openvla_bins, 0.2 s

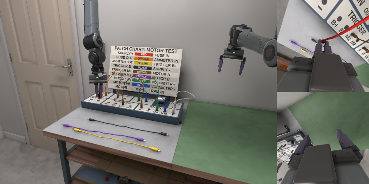R 508 -116 1000, -2 93 36, 86 20 -47, 94. L -219 14 1008, -2 93 36, 99 -4 16, 12. Base. Camera 1353, 1 -94 -34

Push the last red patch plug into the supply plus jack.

128 128 128 128 128 128 255 103 120 148 167 144 140 0 128 128 128
